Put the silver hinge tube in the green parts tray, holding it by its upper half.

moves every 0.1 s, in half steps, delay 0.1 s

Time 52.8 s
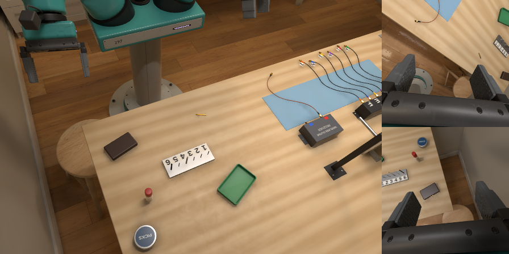C559 R445617344517568429405492469094 L568627431523584451438473426094

hold
R510504497502500501500
R525512496504498501493
R546522491507496500500
R567530486512494501493
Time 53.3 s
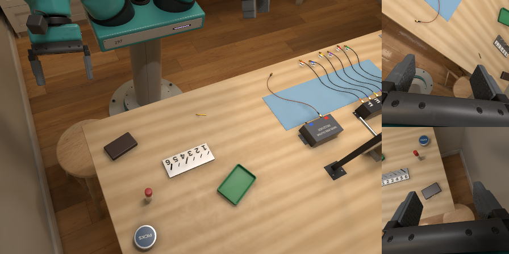C559 R448618343518570431406492468087 L568627431523584451438473426094

R584538482513494502500
R593542480515494503494
R596546480515494503500
R596548480515494503493
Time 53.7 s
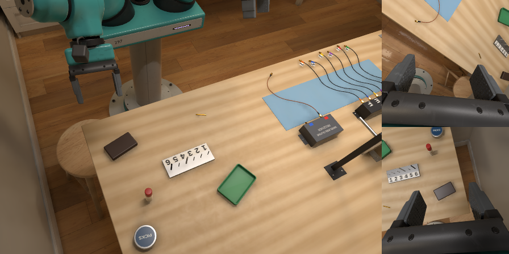C559 R467627339519578440407494463074 L568627431523584451438473426094

R596548480513494502500
R597548478513496502493
R594548479513496502500
R591550479513496502493
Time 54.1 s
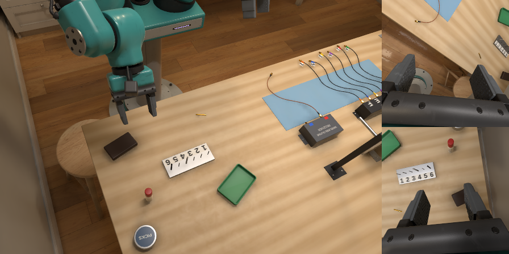C559 R489638334519584449409496459060 L568627431523584451438473426094

R590554478512498501500
R591558476510498500494
R582558478507498500500
R568556480506498502500
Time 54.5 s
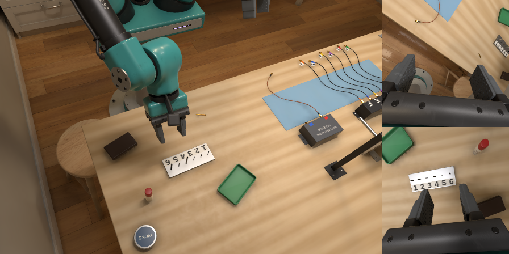C559 R508650329519588457410499457046 L568627431523584451439473426094

R549550483504500501500
R527540487
R512522494
R504508498
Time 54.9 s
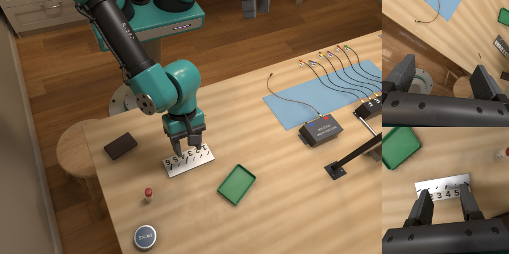C559 R518660326519590460410500457046 L568627431523584451438473426094

hold
hold
R502510497500500500470
R506520492
R506532492
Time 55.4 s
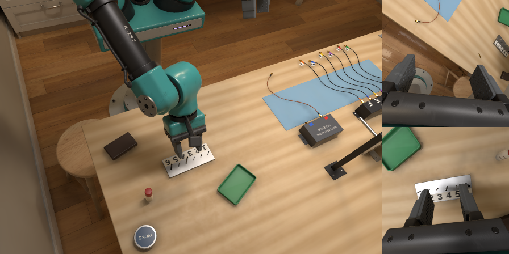C559 R518661326519590460410500457041 L568627431523584451438473426094

R506540495
R503542495
R501536498
R500526500
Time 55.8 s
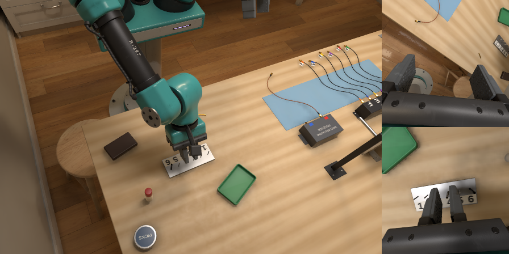C559 R519669324519590460410500457016 L568627431523584451438473426094

R500516500500500500484
R500510500
hold
hold
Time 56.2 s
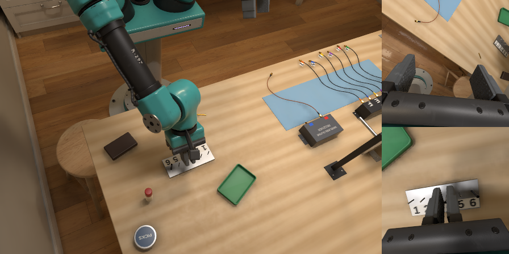C559 R519673324519590460410500457004 L568627431523584451438473426094

hold
hold
R500494500
R500486500
R500474500
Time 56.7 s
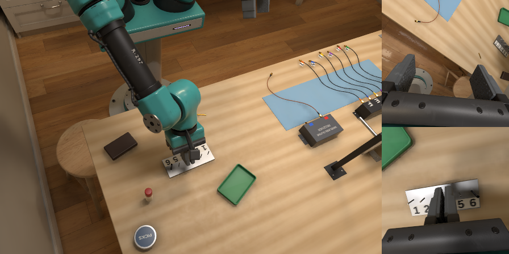C559 R519673324519590460410500457004 L568627431523584451438473426094

R500466500
R500456500
R504452498
R522456494502502497500
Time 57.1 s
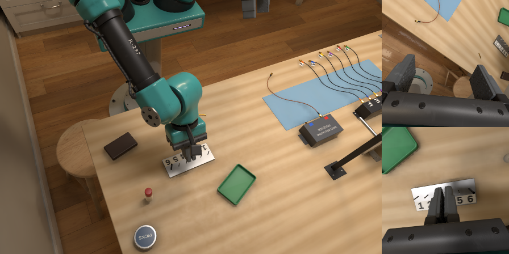C559 R519666324519590460410500457004 L568627431523584451438473426094

R542464486502504494500
R564478477503506492500
R581488472504508491500
R585500470501508491500
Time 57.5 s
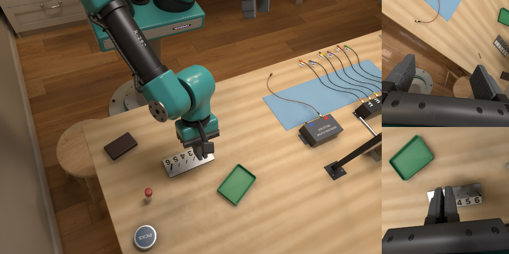C559 R528658321521590461409504460004 L568627431523584451438473426094

R588508470501508491500
R584522472503508490500
R580532474503508490500
R565538478501508491500
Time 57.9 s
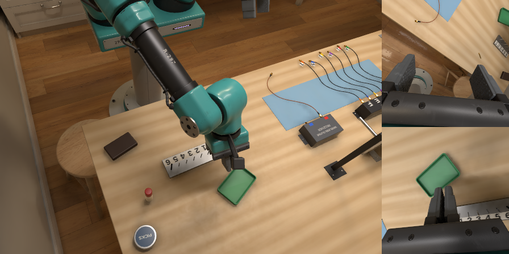C559 R547660315525589462407511466004 L568627431523584451438473426094

R550542482502506494500
R531536488501504496500
R515528496501504496500
R504516498
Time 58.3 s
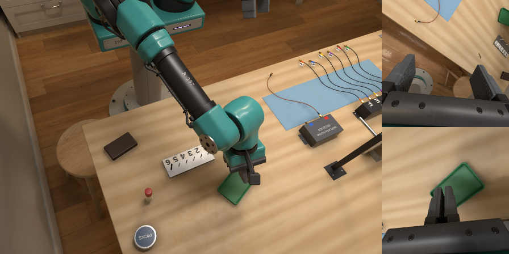C559 R558668311527589462406516470004 L568627431523584451438473426094

hold
R500500500
hold
R500502500
R502512501
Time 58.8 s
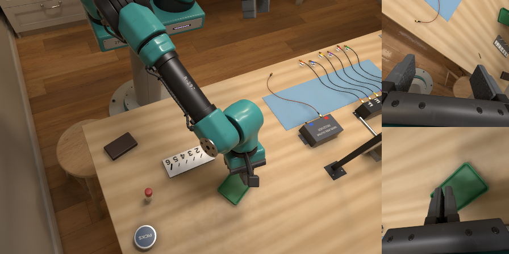C559 R559670311528588462406518471004 L568627431523584451438473426094

R503522502
R500522503
R499516502
R500508500
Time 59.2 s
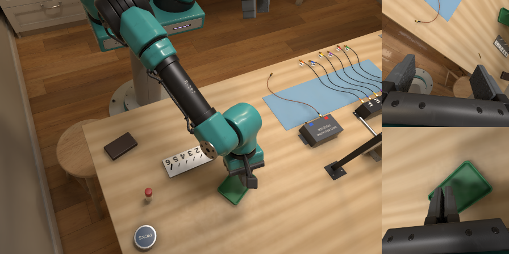C559 R559674311528588462406518471004 L568627431523584451438473426094

hold
hold
R498500499500500500518
R498500499500500500534
R496500499
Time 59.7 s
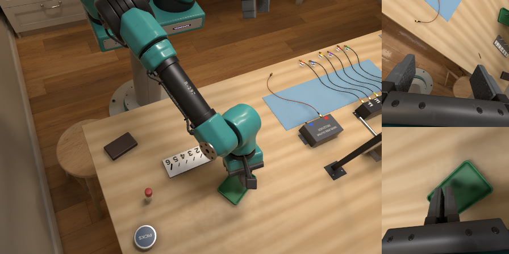C559 R559675311528588462406518471004 L568627431523584451438473426094

R494500498500500500540
R492500497500500500532
R491498499500500500539
R493488500
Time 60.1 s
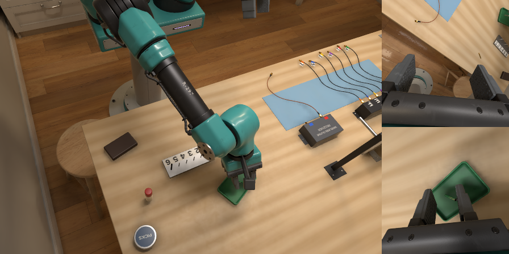C559 R558674311528588462406518471040 L568627431523584451438473426094

R494474501500500500537
R495458504
R493442507500500500527
R489428512
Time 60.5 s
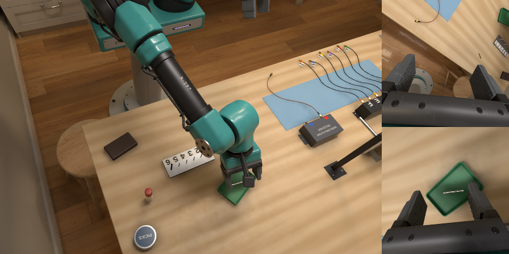C559 R556669311528588462406518471076 L568627431523584451438473426094

R487420515
R486428517
R487442515
R491458513
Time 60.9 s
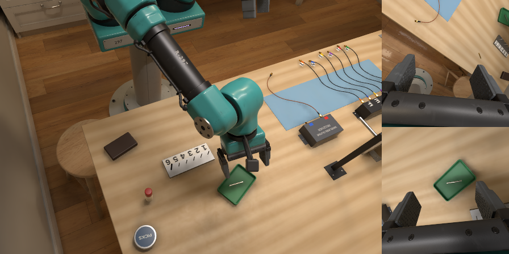C559 R554653314528588462406518471094 L568627431523584451438473426094

R496474509
R497486505
hold
hold
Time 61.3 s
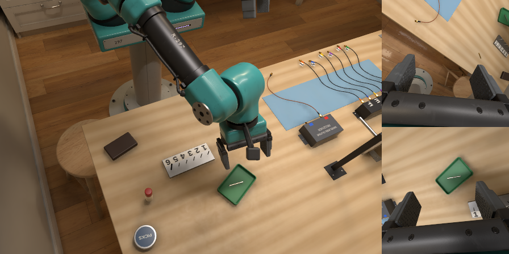C559 R552646316528588462406518471094 L568627431523584451438473426094

hold
hold
hold
hold
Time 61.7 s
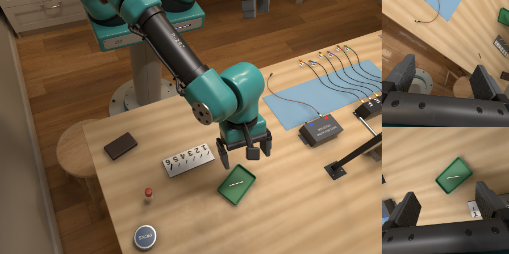C559 R552646316528588462406518471094 L568627431523584451438473426094

hold
hold
hold
hold
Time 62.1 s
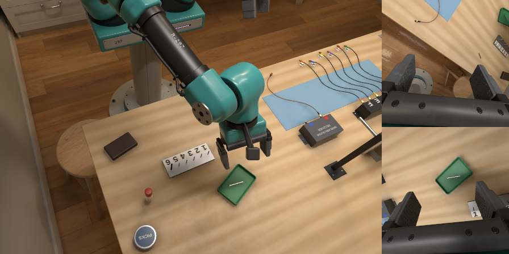C559 R552646316528588462406518471094 L568627431523584451438473426094

done
